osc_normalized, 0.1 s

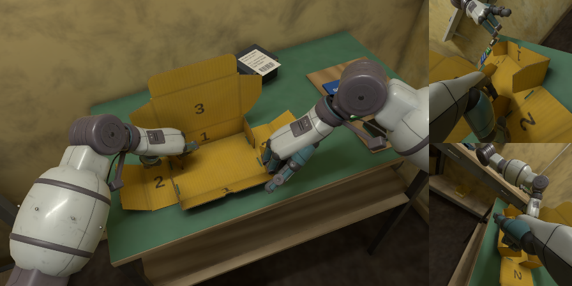R 605 -41 76, 11 2 -99, 6 100 2, 0, tips 84 118 98, 32 62 91, 7 62 94. L 742 225 37, 37 3 -93, -12 99 -1, 28, tips 24 -24 133, 24 -92 135, 8 -54 92. Base. Camera 197 147 710, 64 -5 -77, -20 -97 -10

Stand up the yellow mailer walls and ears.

[0.006, 0.000, -0.013, 0.000, 0.000, 0.000, 1.00, 0.000, 0.000, 0.000, 0.000, 0.000, 0.000, 0.000, 0.000, 0.000, 0.000, 0.000, 0.000, 0.000, 0.000, 0.000, 0.51, 0.000, 0.000, 0.000, 0.000, 0.000, 0.000, 0.000, 0.000, 0.000, 0.000, 0.000, 0.000]
